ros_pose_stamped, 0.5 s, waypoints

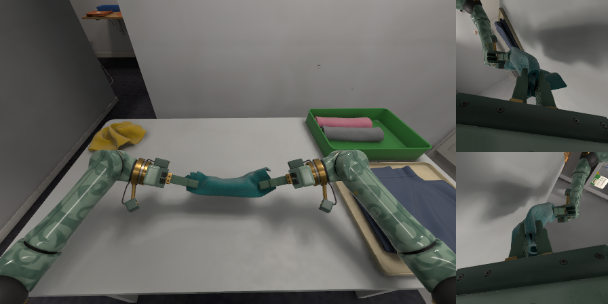R 479 -101 106, -1 93 -38, -59 30 75, 13. L 483 96 105, 0 -93 -38, 61 30 -73, 13. Base. Head 0 45. Camera 193 0 521, 71 0 -71, 0 -100 0
right_pose: {position: {x: 0.4789, y: -0.1013, z: 0.1056}, orientation: {x: -0.260, y: 0.788, z: 0.532, w: 0.171}}
right_gripper: {position: 0.0129}
left_pose: {position: {x: 0.4834, y: 0.0963, z: 0.1055}, orientation: {x: 0.265, y: 0.786, z: -0.528, w: 0.181}}
left_gripper: {position: 0.0133}
base: {forward: 0.0000, left: 0.0000, turn_left: 0.000}
head: {pan: -0.002, tilt: 0.786}

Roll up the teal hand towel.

right_pose: {position: {x: 0.4828, y: -0.1016, z: 0.1012}, orientation: {x: -0.396, y: 0.743, z: 0.479, w: 0.249}}
right_gripper: {position: 0.0087}
left_pose: {position: {x: 0.4884, y: 0.0975, z: 0.1010}, orientation: {x: 0.402, y: 0.741, z: -0.473, w: 0.256}}
left_gripper: {position: 0.0072}
base: {forward: 0.0000, left: -0.0001, turn_left: 0.000}
head: {pan: 0.000, tilt: 0.786}
